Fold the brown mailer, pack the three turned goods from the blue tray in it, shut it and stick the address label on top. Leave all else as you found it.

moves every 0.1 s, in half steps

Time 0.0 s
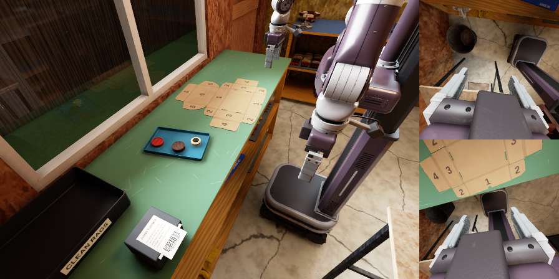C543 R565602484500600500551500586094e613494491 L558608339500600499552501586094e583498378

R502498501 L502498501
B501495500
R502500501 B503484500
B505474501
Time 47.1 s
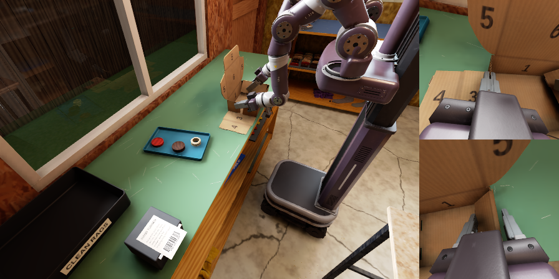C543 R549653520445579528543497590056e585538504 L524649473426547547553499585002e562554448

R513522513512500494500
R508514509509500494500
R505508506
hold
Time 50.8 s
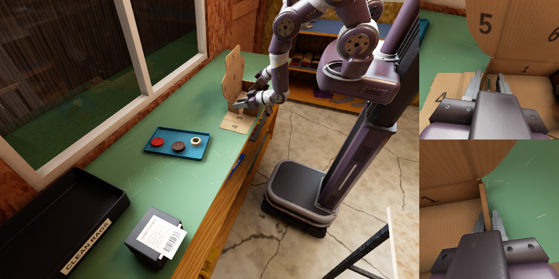C543 R552658523449580532542491590017e584543506 L524648473426548547554500584036e562552449

hold
hold
hold
hold
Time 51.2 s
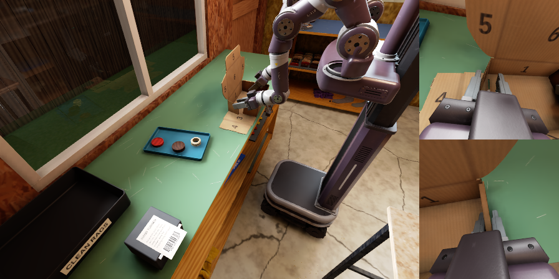C543 R552659523449580532542491590017e584543506 L524648473426548547554500584036e562552449

R502524504504502505506 L499502504496500495500
R500518503500502507500 L499504504493500487500
R502512501496500509500 L501506506485498476500
R500506500494500511500 L506508505478496466500
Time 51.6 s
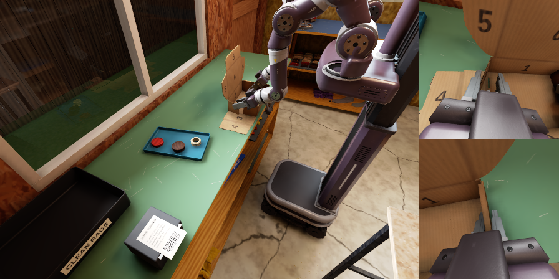C543 R552659523449581529543495590016e584543507 L524649474431557544553500585036e562547450

R500502500494500511500 L511506509476494459500
R499500502 L516504515476492459500
R499500502500498507500 L519502525480488470500
L518502532489488481500
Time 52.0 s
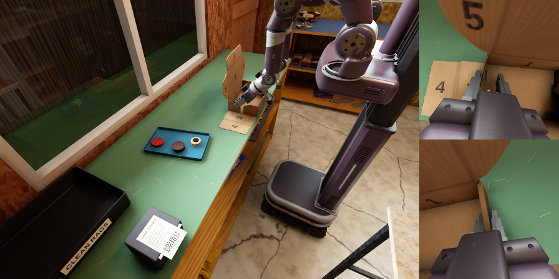C543 R552658523447580527544499590015e584543508 L526650476445578531549500587036e564535456

L517502533496492492500
L514500534
L509498534
L503498535500500500500
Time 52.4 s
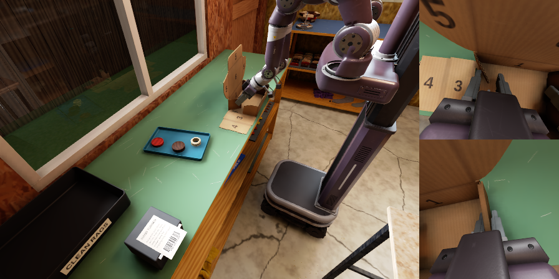C543 R552658523446580526543500590014e584543508 L529650484448582526545500590036e567535462

L495500536
L490500536
L487500530
L485498523
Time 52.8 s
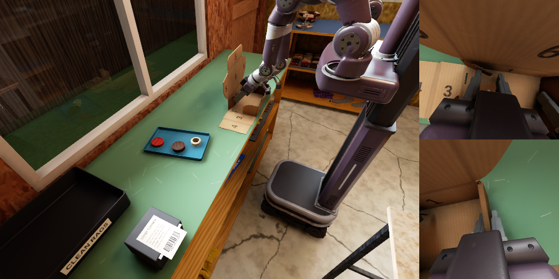C543 R552658523446580526544500590014e584543508 L527650491448582525544500590036e568536466

L490498513
hold
hold
L501500498
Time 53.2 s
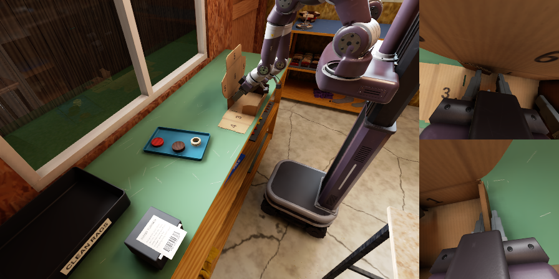C543 R552658523446580526544500590014e584543509 L526650493448582526544500590036e568536466

L509500489
L515498474
L517494458
L515488448
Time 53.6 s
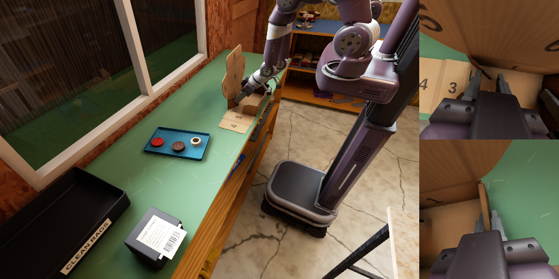C543 R552658523446580526543500590014e584543509 L528649486448582526545500589036e568535464

L503468450
L496450456
L493450470
L495462481
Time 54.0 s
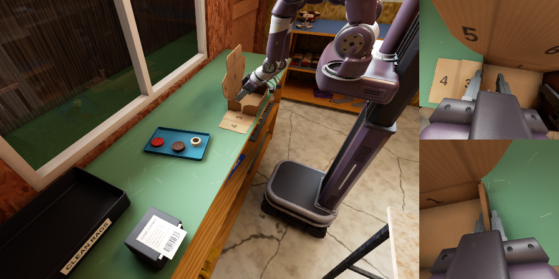C543 R552658523446580526543500590014e584543509 L528640478449582526545500589036e568526456

L496478492
hold
hold
hold
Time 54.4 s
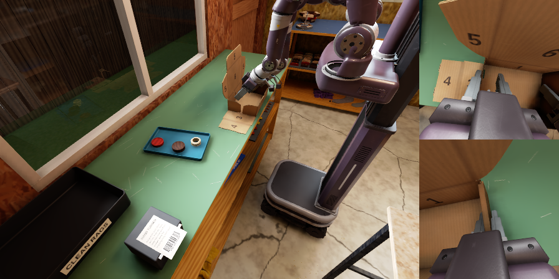C543 R552658523446580526543500590014e584543509 L527639478449582526545500589036e568524454

hold
hold
L503498500
L505498496
hold
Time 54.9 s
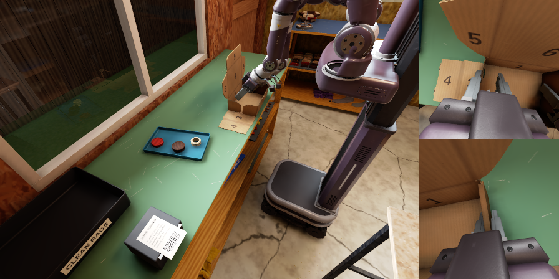C543 R552658523446580526543500590014e584543509 L528638477448582526545500589036e569523454

hold
hold
L491496476512504494464
R500502500501500506500 L482496448524506488500
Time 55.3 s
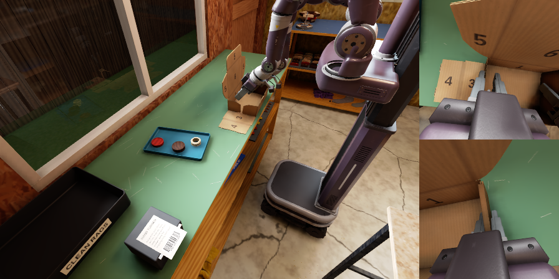C543 R552658523446580525543501590014e584543509 L526638474451581531546494588006e567523451

R500500500498500506500 L474498422534506486500
R502502501497500508500 L469502408538506486500
R500502503494500508500 L466510406541506483500
R500502503494500508500 L464516409539506479500
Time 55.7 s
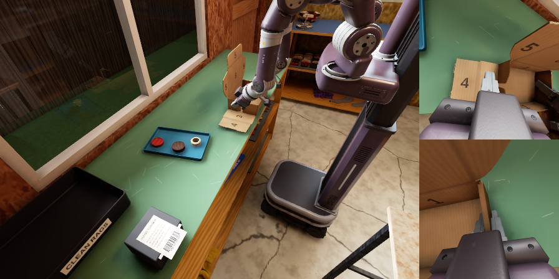C543 R552658523444580522543505590014e585543511 L519640455462574555547464581000e554527426

R500502503494500508500 L461526412533510470500
R502502504494500508500 L464538419527512458500
R502502504494500508500 L471558435525516448500
R500502503494500508500 L482570454523516447500
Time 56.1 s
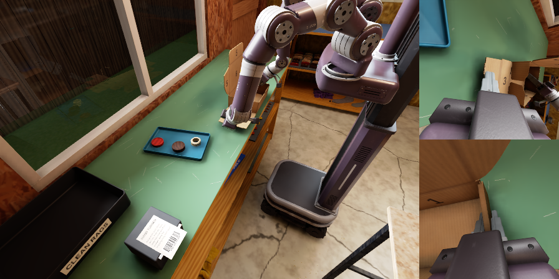C543 R552658523442580518543511590014e585543514 L511649439491568573538435566000e541542404

L493564472518514456500
L501546486513510470500
L505524496507504485500
R500502503
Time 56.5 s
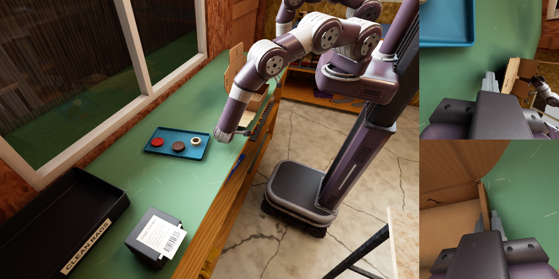C543 R552658523442580517543512590014e585543515 L510658435509562578528423558000e537561400

hold
hold
hold
hold
L507498513
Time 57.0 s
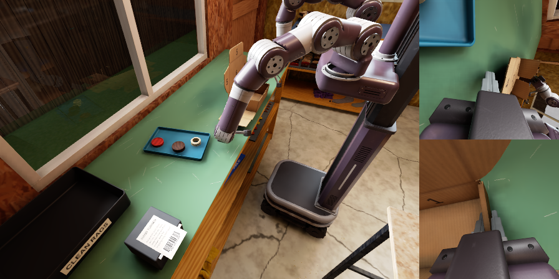C543 R552658523442580517543513589014e585543515 L511658436508562578528423558000e537561400

L515498527
L518496536
L520490540500498503500
R500502500502500504500 L515474539500492507500
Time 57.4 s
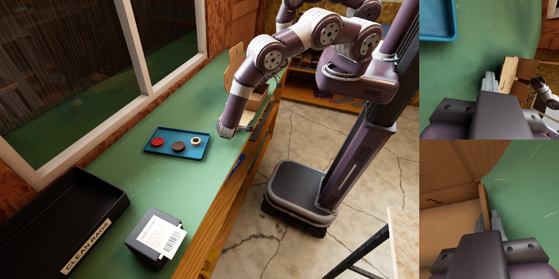C543 R552658523442580517543513589014e585543515 L513657442507562578528424558000e536558404

R500502500505500504500 L510458536501488511500
R498502499508498503500 L511450539502486514500
R498502499509498502500 L510450543501482518500
R498502499507498500500 L512456550497480523500
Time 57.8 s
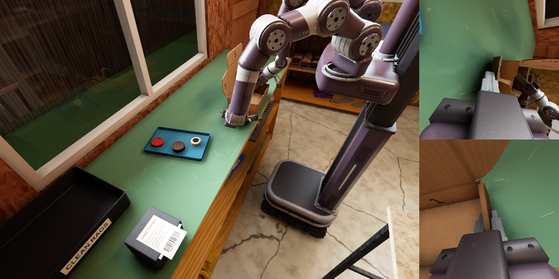C543 R552658524444580522544507589015e585543512 L514648450492562578529427561000e538546408

R498502496506498502500 L513464555493480525500
R498502496506496502500 L516468555487484527500
R498502496509498502500 L515468549477488530500
R498502496509500502500 L516470548471490528500
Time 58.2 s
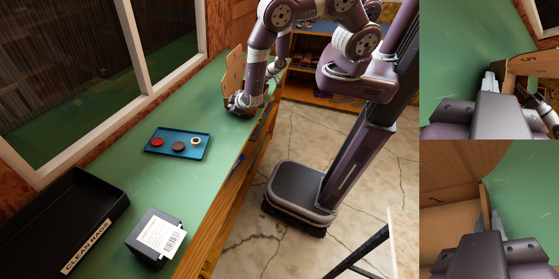C543 R552658523446580525543502590015e585542510 L517641461470566569535440572000e544534421

L518474546467494527500
L520480543463498525500
L520484540464500520500
L517486531471500515500
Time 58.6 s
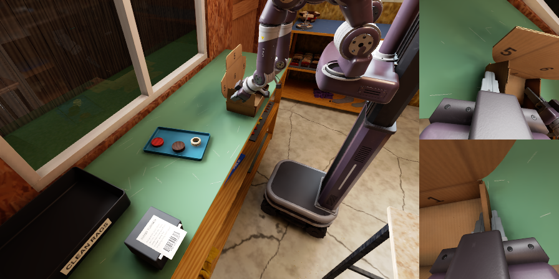C543 R552658523446580526543500590014e584542509 L520637469457574552541464584000e555525438

L511490521480500510500
L506494512
L502496504
L500498500500500500500
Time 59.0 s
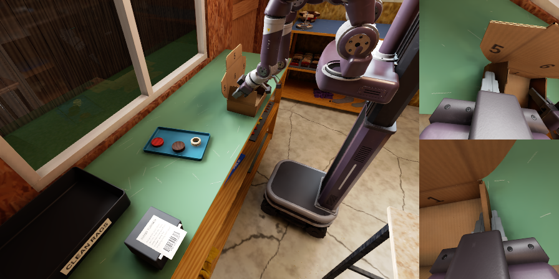C543 R552658523446580526543500590014e584542509 L522635473453577543542477588000e559523444

hold
hold
L503502502499500502540
L505508506499500502540
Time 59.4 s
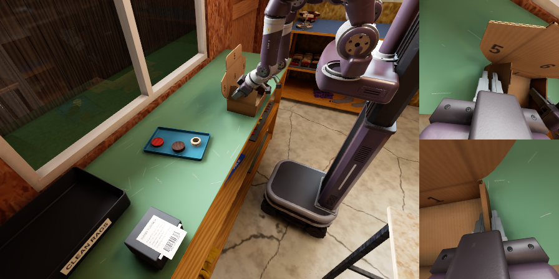C543 R552658523446580525543500590014e584542509 L522636473452577542542478588024e559523444

L509516512499500502540
L512524517499500502517
L515528517
L517526518497500500500
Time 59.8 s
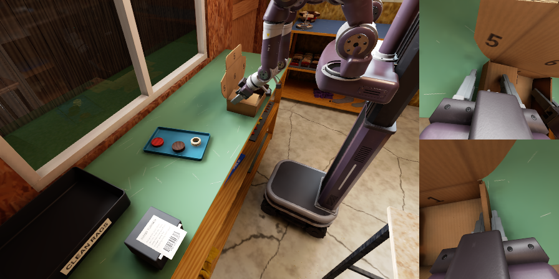C543 R552658523446580526543500590014e584542509 L523640475451577541542479588055e559527448

L518524516493500502500
L519522515488500506500
L516526509481500508500
L513530503478500509500
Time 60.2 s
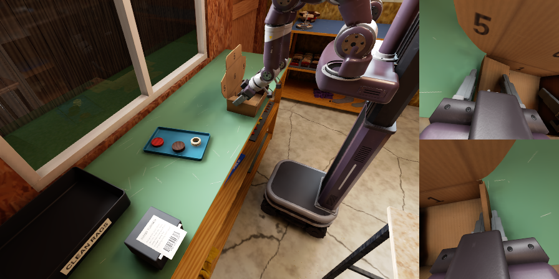C543 R552658523446580526543500590014e584542509 L526646479447578533543490590056e561531455

L511532496480502510500
L509534489481502508500
L502532484482500507500
L499528482484500508500
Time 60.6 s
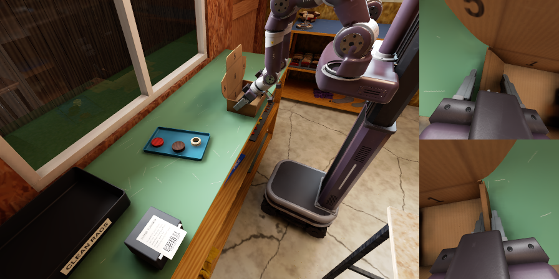C543 R552658523446581525543500590014e584542509 L527652477443579525543503590056e562538461

L499522484488500506500
L500516490490500503500
L500508493
R499502502504500505500
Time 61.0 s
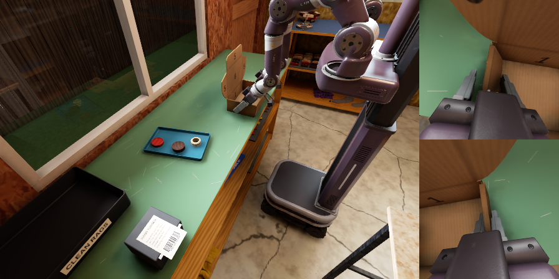C543 R552658523446580525543500590014e584542509 L527656475441579520543510590056e562541463

L501500498499500502500
hold
hold
L500498497500500500460
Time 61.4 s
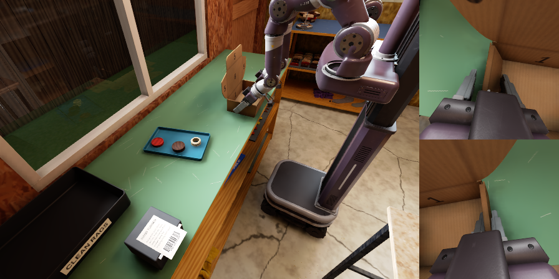C543 R552658523446580526543500590014e584542509 L527656475441578520543510589056e562542463

L498500493500500500460
L496500492500498500460
L496502492499498502490
L497500498496498505494
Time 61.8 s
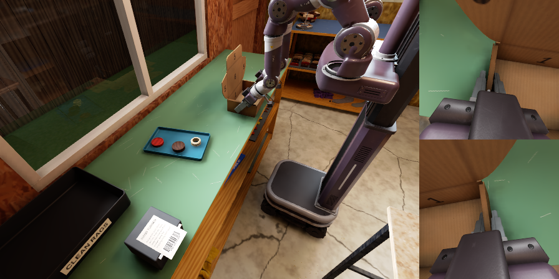C543 R552658523446580526543500590014e584542509 L526656474442579521544509590016e561541461

hold
hold
L497500498496498502500
L497500498496498502494
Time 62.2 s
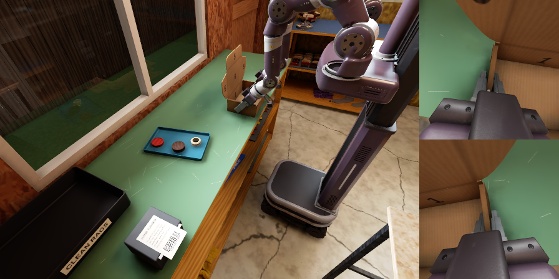C543 R552658523446580526543500590014e584542509 L526656474442579521544508589015e561542461

hold
L500498497495498504500
hold
hold
R500500500504500505522 L497500498495498504507
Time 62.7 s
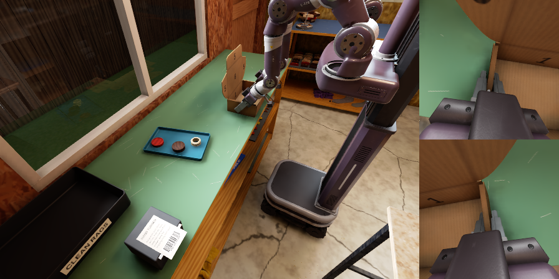C543 R552658523446580526543500590014e584542509 L526656474442579521544508590015e561541461

R500496500 L497502498
R500492500 L497508498495498504507
R501490498 L500512497498498503507
R500490500500500503500 L500520497
